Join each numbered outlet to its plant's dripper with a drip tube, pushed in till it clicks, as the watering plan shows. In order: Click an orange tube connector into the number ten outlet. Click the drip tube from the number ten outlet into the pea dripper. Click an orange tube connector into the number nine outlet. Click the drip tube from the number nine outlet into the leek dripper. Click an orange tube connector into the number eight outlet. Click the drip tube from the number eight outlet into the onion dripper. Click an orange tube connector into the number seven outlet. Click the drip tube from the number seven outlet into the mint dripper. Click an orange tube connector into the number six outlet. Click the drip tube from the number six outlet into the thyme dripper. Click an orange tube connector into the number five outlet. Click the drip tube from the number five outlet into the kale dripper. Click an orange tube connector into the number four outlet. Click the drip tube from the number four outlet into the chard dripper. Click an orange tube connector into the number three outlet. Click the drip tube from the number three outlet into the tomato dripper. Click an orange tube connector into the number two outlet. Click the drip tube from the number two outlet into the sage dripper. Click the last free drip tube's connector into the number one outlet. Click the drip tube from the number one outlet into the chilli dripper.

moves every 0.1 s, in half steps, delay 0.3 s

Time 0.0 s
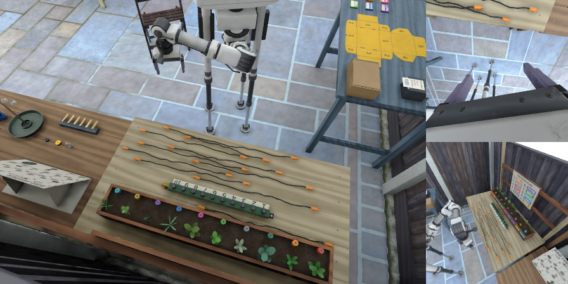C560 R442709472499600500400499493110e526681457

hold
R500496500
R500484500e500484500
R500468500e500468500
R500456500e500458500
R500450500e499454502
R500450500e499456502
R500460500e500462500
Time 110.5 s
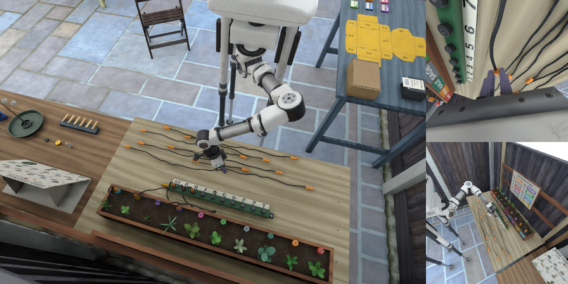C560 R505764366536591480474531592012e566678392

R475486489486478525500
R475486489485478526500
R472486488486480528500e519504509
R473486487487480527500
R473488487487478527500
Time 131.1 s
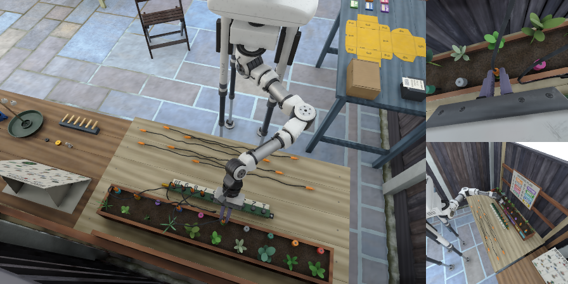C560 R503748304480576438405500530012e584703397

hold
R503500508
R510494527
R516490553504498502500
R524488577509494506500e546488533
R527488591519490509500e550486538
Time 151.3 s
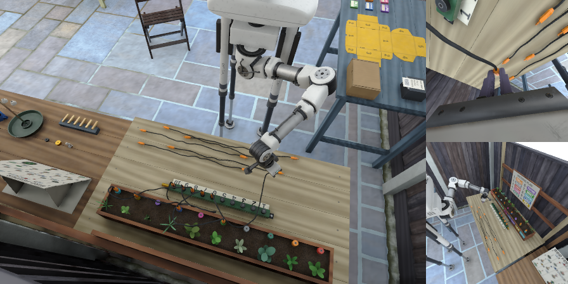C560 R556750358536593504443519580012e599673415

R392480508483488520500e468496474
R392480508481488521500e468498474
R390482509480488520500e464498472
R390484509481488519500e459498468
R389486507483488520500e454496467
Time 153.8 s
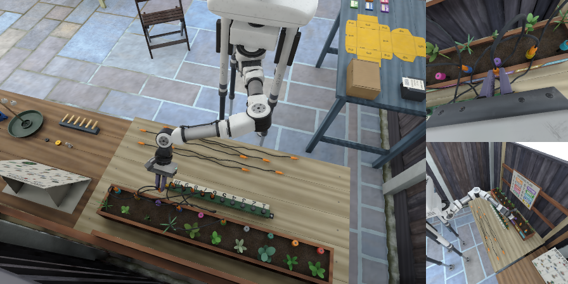C560 R436740332481577439405501531012e535685385

hold
hold
hold
hold
hold
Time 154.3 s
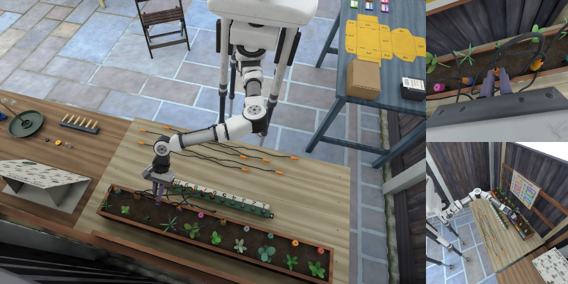C560 R435741325480575437405500530012e533686385

R500502500
R497506500498500501500
R496508498
R496508498498500501500
R498508497
R498510497498500501500
R499510498
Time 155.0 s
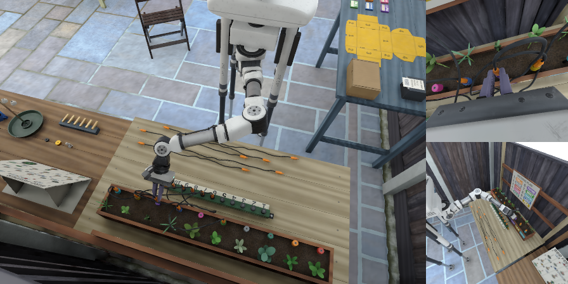C560 R434742325480575437405500530012e533687384

R498510501
R498510501
R500512500
R500512500
R500514500503500500500
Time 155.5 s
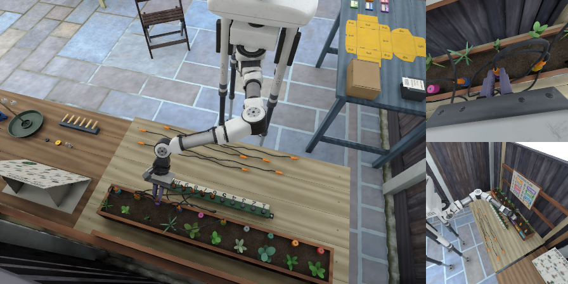C560 R434745325479574436405499530012e532689384

R500518500504500499500
R501522502
R501522502
R501526502506500498500
R501530502
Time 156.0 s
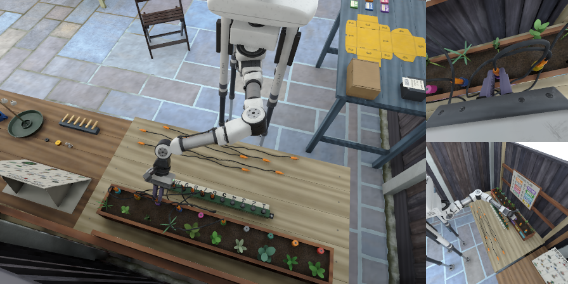C560 R434746324479574436405499530012e532690384

R501534502508500497500
R501538502e494510499
R501542502509500496500e492510499
R501542502e492512499
R504544502e494512499
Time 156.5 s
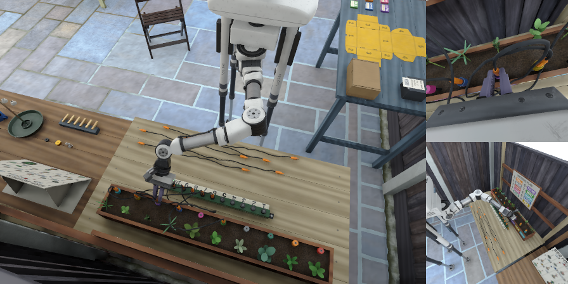C560 R434747324479573435405499530012e532691384

R504548502512500496500e493520498
R498506497500500500500
hold
hold
hold
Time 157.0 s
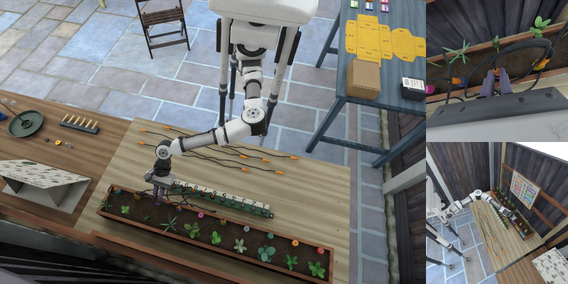C560 R434748324478573436405499530012e532691384

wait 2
R498502497
R498500497
R498498497
hold
R498498497500500500500
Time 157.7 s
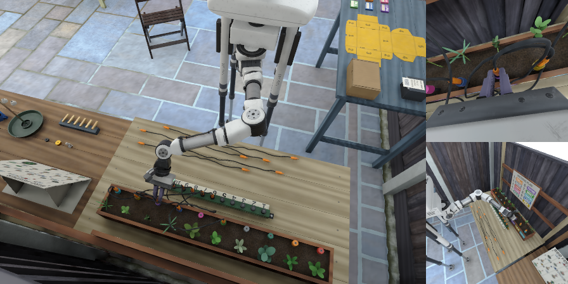C560 R434748324479573435405499530012e532691384

hold
hold
R500500500500500500500
hold
hold
hold
R500500500500500500514
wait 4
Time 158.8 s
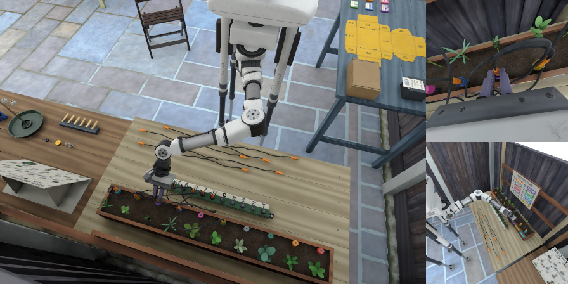C560 R434748324479574436405499530012e532691384

hold
hold
R505498516
R513494538
R521488562500504497500e531482502
R528486579502506493500e534468505
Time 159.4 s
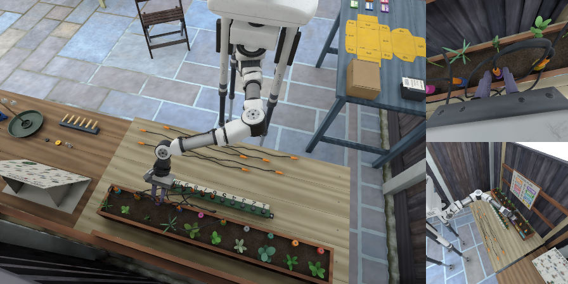C560 R434748324479574436405499530026e532691384

R531488594506510488500e528462507
R535490601510512483500
R539492600512516479500
R544494597512518476503e522466509
R554500580513518473500e523466511
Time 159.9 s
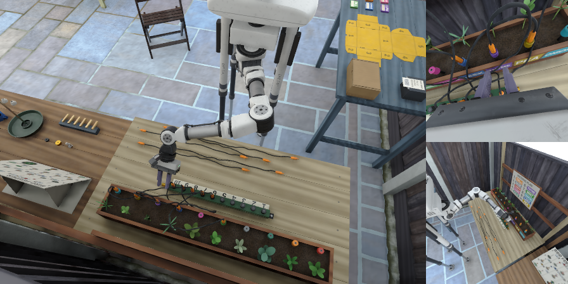C560 R439745342480576438406503534026e540685385

R559504561514520472505e530474510
R563512535516522471500e530482510
R565516517516522471508
R566518509514520472500
R566518506514520472500
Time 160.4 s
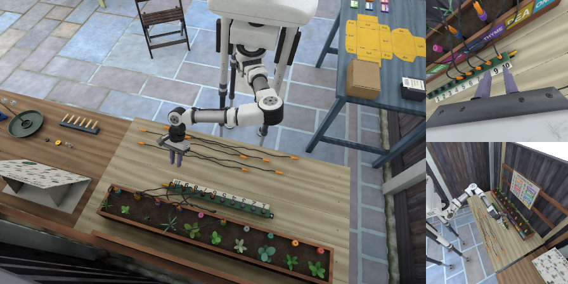C560 R452744365488586450415518550026e547677387

R566518506513520471500
R566518506513522471505e522488509
R567516503514522472500e523486511
R567516503514520472500e522490509
R568516505514520472500e519500506
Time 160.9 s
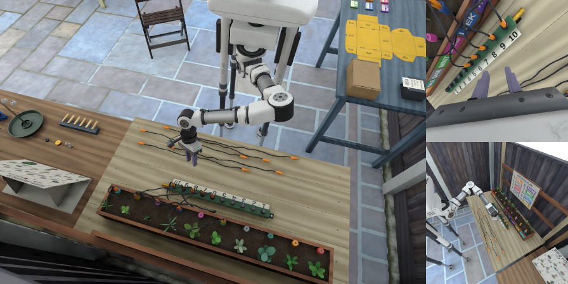C560 R470749368503593462434530569034e556675389

R566516506514520472500e527524500
R565516504513520473500e524526499
R565516504513522473503
R567514503513522471500
R567514503513520471500
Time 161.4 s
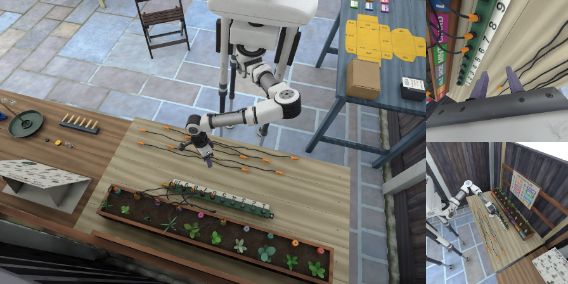C560 R488753370522594473458534584039e563675391

R566512502513520473500
R567512503513520473500e509488508
R567514503514520472500e508488507
R567514503514520472500e505488506
R566514501513522473500e505490506
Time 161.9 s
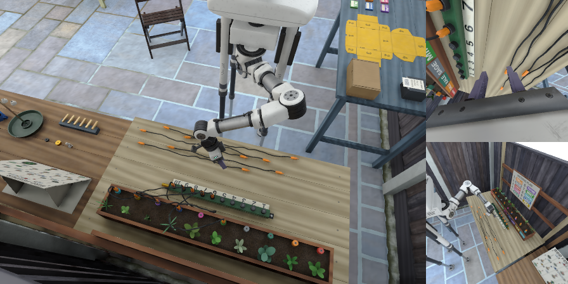C560 R506757371540589478484530594042e567676393

R563514501513522473500e505496504
R553518501513520473500
R543526501513520473500
R527536500513520473500
R514542499511518475500
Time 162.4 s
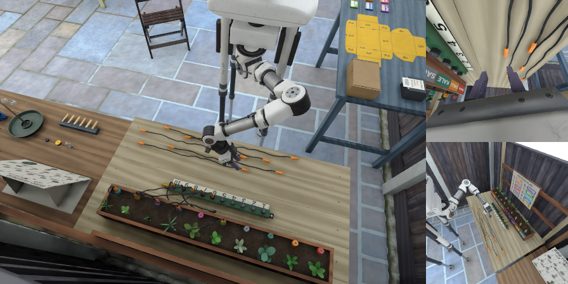C560 R524761371558579479510518598042e570673395

R506540501509514481500
R503530500507510485500
R502516499504506492500
hold
hold
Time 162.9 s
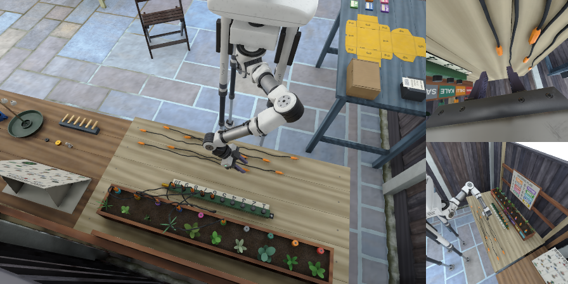C560 R531770371571567476529503596042e563679390

R502512509500496500485
R503526518500494500480
R505532516500496500500
R503532510500496500500e488518494
R502528506e494516495
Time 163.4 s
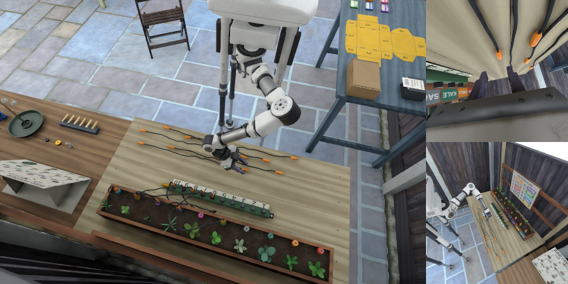C560 R532773372573564476531500595042e561682389

R501522502e495516496
R500514500
hold
hold
R500500500500500500478
